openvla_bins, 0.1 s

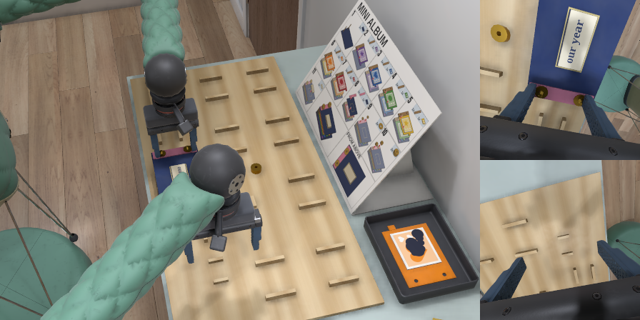R -31 162 1137, 2 69 72, -97 18 -14, 110. L -146 -27 1412, 2 69 72, -97 18 -15, 72. Camera 1065, -2 -69 -72

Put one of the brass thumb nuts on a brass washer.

128 128 128 128 128 128 255 127 127 129 128 128 128 167
